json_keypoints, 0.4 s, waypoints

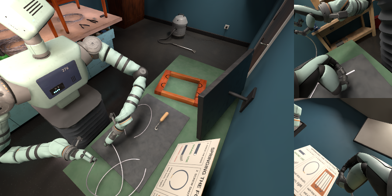R 437 -150 189, 86 24 -45, 45 5 89, 0, tips 15 32 91, 16 42 92, 6 38 52. L 350 -27 45, -29 -3 -96, -13 99 1, 0, tips 15 -31 91, 16 -43 92, 6 -38 53. Base. Camera 720 -182 834, -37 54 -76, 82 58 1
{"right": {"points": [334.0, -178.9, 243.6, 432.5, -150.8, 180.3, 441.6, -149.8, 198.1], "thumb": [15.3, 31.8, 90.7], "index": [16.0, 42.4, 92.0], "middle": [5.7, 38.2, 52.4]}, "left": {"points": [385.0, -23.5, 159.9, 348.4, -17.3, 45.3, 351.1, -37.1, 45.2], "thumb": [14.6, -31.1, 91.0], "index": [15.8, -43.5, 92.4], "middle": [5.7, -37.8, 52.6]}, "base": [0.0, 0.0, 0.000]}

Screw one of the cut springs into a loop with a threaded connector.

{"right": {"points": [332.5, -178.5, 232.4, 432.2, -152.0, 170.2, 441.0, -150.6, 188.3], "thumb": [16.1, 43.2, 84.2], "index": [19.0, 30.3, 82.1], "middle": [5.7, 38.2, 52.5]}, "left": {"points": [384.6, -27.7, 129.0, 343.0, -21.0, 16.2, 344.7, -40.9, 16.1], "thumb": [17.1, -48.1, 80.0], "index": [19.3, -27.4, 79.4], "middle": [5.7, -37.3, 53.0]}, "base": [0.0, 0.1, 0.000]}
